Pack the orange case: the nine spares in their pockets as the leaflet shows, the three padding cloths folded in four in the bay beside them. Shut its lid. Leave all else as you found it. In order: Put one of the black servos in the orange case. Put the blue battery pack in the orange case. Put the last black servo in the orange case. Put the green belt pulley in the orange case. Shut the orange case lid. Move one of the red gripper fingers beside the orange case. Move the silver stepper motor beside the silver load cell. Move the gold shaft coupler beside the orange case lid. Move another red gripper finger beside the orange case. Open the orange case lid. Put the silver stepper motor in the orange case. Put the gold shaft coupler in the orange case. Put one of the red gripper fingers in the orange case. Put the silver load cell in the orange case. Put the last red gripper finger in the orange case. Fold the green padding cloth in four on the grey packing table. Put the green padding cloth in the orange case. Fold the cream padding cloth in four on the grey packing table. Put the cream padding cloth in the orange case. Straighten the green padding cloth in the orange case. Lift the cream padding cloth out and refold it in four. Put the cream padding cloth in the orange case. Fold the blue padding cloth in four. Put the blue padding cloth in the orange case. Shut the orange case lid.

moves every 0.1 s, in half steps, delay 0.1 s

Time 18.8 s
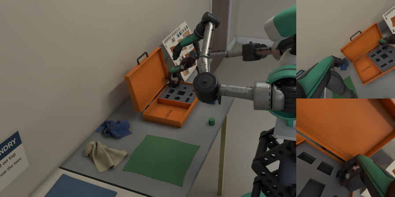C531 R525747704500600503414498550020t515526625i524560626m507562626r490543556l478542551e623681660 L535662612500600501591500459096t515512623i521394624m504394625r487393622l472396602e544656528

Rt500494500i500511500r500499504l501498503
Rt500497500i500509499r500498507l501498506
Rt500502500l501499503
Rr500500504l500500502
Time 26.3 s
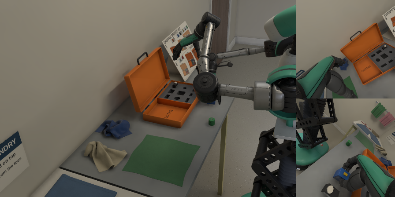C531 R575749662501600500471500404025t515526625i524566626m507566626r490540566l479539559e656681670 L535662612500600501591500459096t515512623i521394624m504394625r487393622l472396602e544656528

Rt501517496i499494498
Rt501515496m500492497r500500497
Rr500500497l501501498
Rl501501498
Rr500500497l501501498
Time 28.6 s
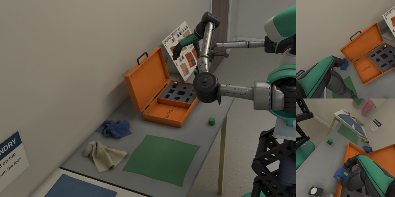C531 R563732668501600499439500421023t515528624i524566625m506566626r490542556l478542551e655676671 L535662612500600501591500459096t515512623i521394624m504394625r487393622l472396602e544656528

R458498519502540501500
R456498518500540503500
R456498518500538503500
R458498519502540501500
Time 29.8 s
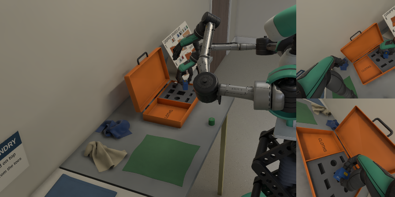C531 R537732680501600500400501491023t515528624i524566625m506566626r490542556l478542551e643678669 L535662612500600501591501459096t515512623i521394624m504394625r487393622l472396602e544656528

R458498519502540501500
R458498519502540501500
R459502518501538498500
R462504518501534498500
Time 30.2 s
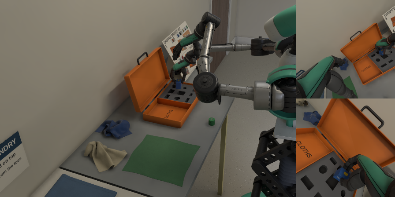C531 R529732684500600500402500519023t515528624i524566625m506566626r490542556l478542551e635677667 L535662612500600501591501459096t515512623i521394624m504394625r487393622l472396602e544656528

R466514516500528500500
R470518514502518501500
R477524509502510501500
R485522506
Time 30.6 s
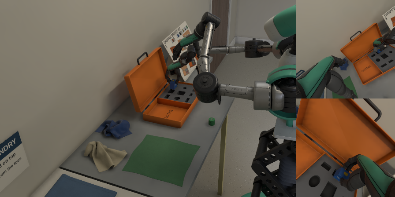C531 R521735687501600500408501538023t515528624i524566625m506566626r490542556l478542551e626678663 L535662612500600501591500459096t515512623i521394624m504394625r487393622l472396602e544656528

R492518504
R496510502
R499504502501502498500
hold
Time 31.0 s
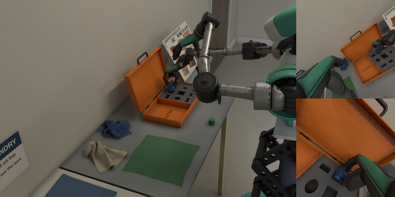C531 R519739688500600500408500540023t515528624i524566625m506566626r490542556l478542551e623679660 L535662612500600501591500459096t515512623i521394624m504394625r487393622l472396602e544656528

hold
hold
R501500498
R500502500499498502500
R500504500
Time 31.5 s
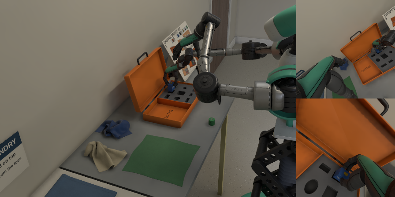C531 R519739688501600501409501541023t515528624i524566625m506566626r490542556l478542551e623679660 L535662612500600501591500459096t515512623i521394624m504394625r487393622l472396602e544656528

R500508500
R500510500498498499500
R500510500
R498508499
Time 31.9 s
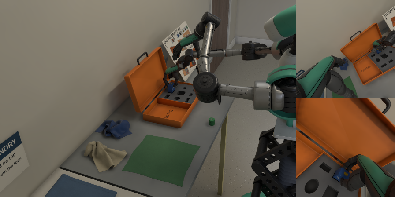C531 R519741689501600500408501539023t515528624i524566625m506566626r490542556l478542551e622680660 L535662612500600501591500459096t515512623i521394624m504394625r487393622l472396602e544656528

R500510500
R500512500
R500510500
R500510500
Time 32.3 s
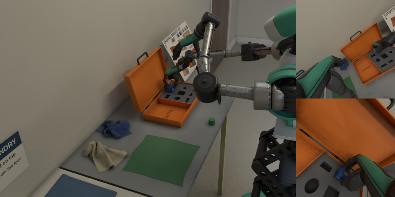C531 R519743689501600499408501539023t515528624i524566625m506566626r490542556l478542551e621681659 L535662612500600501591500459096t515512623i521394624m504394625r487393622l472396602e544656528

R500510500
R500510500
R500508500
R501504498t499514496m499493498
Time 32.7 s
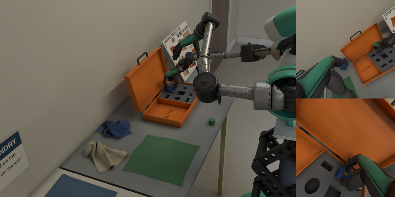C531 R519746689501600499408501539023t515528624i524566625m506566625r490542556l478542551e621681658 L535662612500600501591500459096t515512623i521394624m504394625r487393622l472396602e544656528

R501504498
R500498500
hold
hold
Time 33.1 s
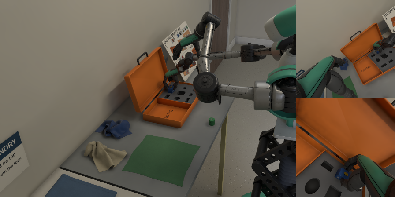C531 R519746689501600499408501539023t514528624i523566625m506566626r490542556l478542551e621681658 L535662612500600501591501459096t515512623i521394624m504394625r487393622l472396602e544656528

hold
hold
hold
R500500500t500507498i500497499m500496498
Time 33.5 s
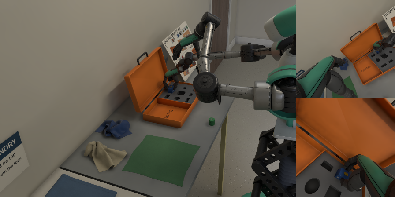C531 R519745689501600499408501539023t514528624i523566625m506566626r490542556l478542551e621681658 L535662612500600501591500459096t515512623i521394624m504394625r487393622l472396602e544656528

Rt501500500i500500501m500499500
Rt500499500i500501500m500501500
Rt500499500i500502500m500502500
Rt500499500i500503500m500503500
Rt500498500i500503500m500503500
R501500498t500493500i500506500m500506500r500500503l501498502
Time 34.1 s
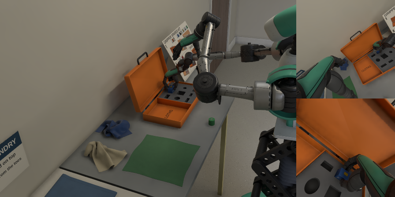C531 R519745689501600499408501539028t514525624i524568625m506568626r490542556l478542551e621681658 L535662612500600501591500459096t515512623i521394624m504394625r487393622l472396602e544656528

Rt501495500i500504500r500499504l500499503
Rr500498507l501498506
Rl500499504
Rr500500504
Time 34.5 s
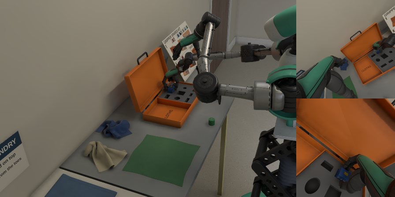C531 R519746689501600499408501539038t515520624i524573625m506574626r490541560l478541554e621681658 L535662612500600501591500459096t515512623i521394624m504394625r487393622l472396602e544656528

Rr500500502l500500502
Rr500500502
hold
Rr500500502l500500501
R500498500
R500492500
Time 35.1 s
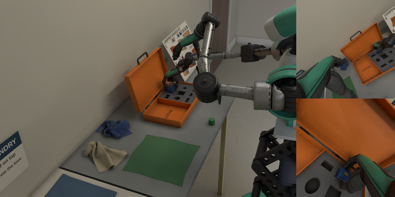C531 R519746689501600499408501539039t515520624i524573625m506574626r490541566l478540558e621681658 L535662612500600501591500459096t515512623i521394624m504394625r487393622l472396602e544656528

R500484500l501499501
R502474501
R503466500500502500500t500501500m501499499
R511462499500508500500t501505499i500497500m500497499r500500499
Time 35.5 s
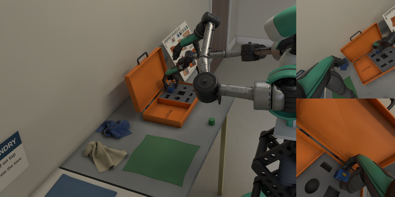C531 R519742689501600499408501539039t515520624i524573625m506574626r490541566l479539559e621681659 L535662612500600501591500459096t515512623i521394624m504394625r487393622l472396602e544656528

R519464495500514500500t500502500i500498500m500498500r500499500
R531476494500522500500t500505499i500497499m500497499r500500499
R539486491500528500500t500499500i500499500m500499500r499500500
R545494490500534500500i500501500
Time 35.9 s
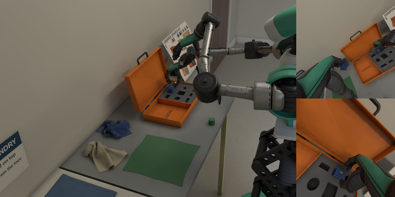C531 R523736688501600500413501549032t515524624i524571625m506571625r490540566l479539559e627679662 L535662612500600501591500459096t515512623i521394624m504394625r487393622l472396602e544656528

R547498490500536500500m500501501
R549500491498538499500i500501500
R550502490498538499500
R550502490498538499500
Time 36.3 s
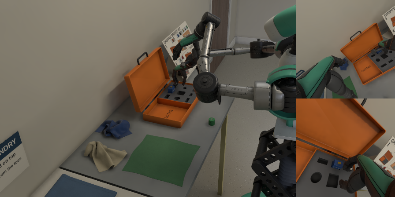C531 R533736686500600500428500570034t515522624i524572625m506572626r490540566l479539560e635680666 L535662612500600501591500459096t515512623i521394624m504394625r487393622l472396602e544656528

R549502489498538499500e524498509
R549502489498538499500
R550502490501538498500
R550502490500538497500
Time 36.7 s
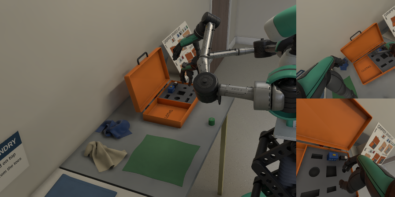C531 R543736683500600499449500586035t515522624i524572625m506572626r490540566l479539560e640680668 L535662612500600501591500459096t515512623i521394624m504394625r487393622l472396602e544656528

R550500490500538497500
R550502490498538499500
R550502490498538499500
R550502490498538499500
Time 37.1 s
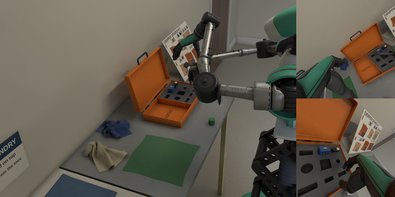C531 R553736681500600500474500597035t515522624i524572625m506572626r490540566l479539560e644681668 L535662612500600501591500459096t515512623i521394624m504394625r487393622l472396602e544656528

R549502489500538497500
R549502489500538497500
R549502489498536499500
R550502490498538499500e510498501
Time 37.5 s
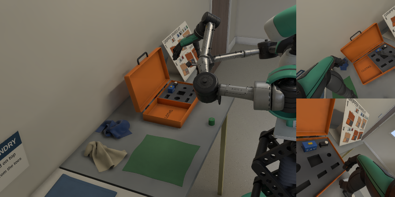C531 R563736679500600500500500600035t515522624i524572625m506572626r490540566l479539560e647682668 L535662612500600501591500459096t515512623i521394624m504394625r487393622l472396602e544656528

R550502490498538499500
R547502490500536497500
R547506487500534497500
R544510488498528499500
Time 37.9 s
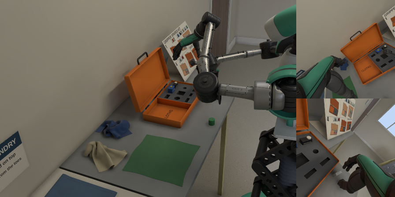C531 R573736677500600500525500597035t515522624i524572625m506572626r490540566l479539560e649682668 L535662612500600501591500459096t515512623i521394624m504394625r487393622l472396602e544656528

R540516489498522499500
R533520489498512499500
R526520491498506499500
R518516491
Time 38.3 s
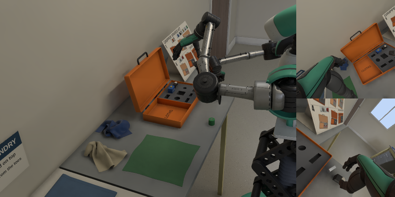C531 R580740675500600500538500592035t515522624i524572625m506572626r490540566l479539560e653684668 L535662612500600501591500459096t515512623i521394624m504394625r487393622l472396602e544656528

R509512495
R505506497
hold
hold
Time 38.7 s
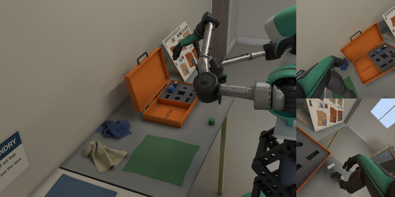C531 R582742674501600499539500592035t515522624i524572625m506572626r490540566l479539560e655684668 L535662612500600501591500459096t515512623i521394624m504394625r487393622l472396602e544656528

hold
R500504500
R498510499501500498500
R498520499
R498526499501500498500
R498530499501502498500
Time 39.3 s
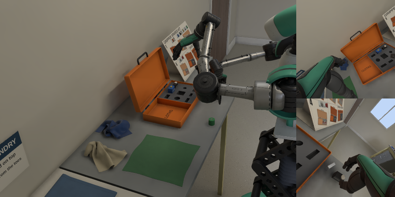C531 R582744674501600500538500592035t515522624i524572625m506572626r490540566l479539560e654685667 L535662612500600501591500459096t515512623i521394624m504394625r487393622l472396602e544656528

R498530499504502498500
R498524499
R500516497
R500506500
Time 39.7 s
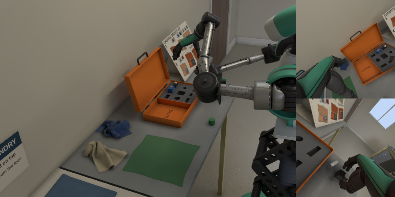C531 R582750673503600502539497592035t515522624i524572625m506572626r490540566l479539560e653688666 L535662612500600501591500459096t515512623i521394624m504394625r487393622l472396602e544656528

hold
hold
hold
Rt500504500i500495500m500494499
hold
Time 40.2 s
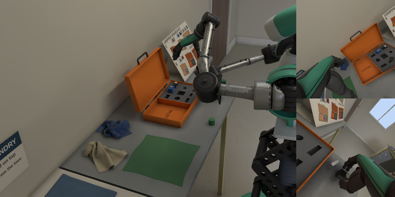C531 R582751673503600502539497592034t515522624i524572625m506572626r490540566l479539560e652688666 L535662612500600501591500459096t515512623i521394624m504394625r487393622l472396602e544656528

Ri500495500m500495500
Rt500503500i500495500m500496500
Rt500503500i500495500m500496500
Ri500495500m500495500
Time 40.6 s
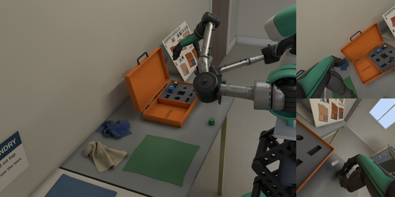C531 R582751673503600502539497592023t515527624i524565625m506565625r490540566l479539560e652688666 L535662612500600501591500459096t515512623i521394624m504394625r487393622l472396602e544656528

Rt500503500i500495500m500495500
Rt500503500i500495500m500495500
Rt500499500i500497500m501500500
Rt500505499i499498499m500498499
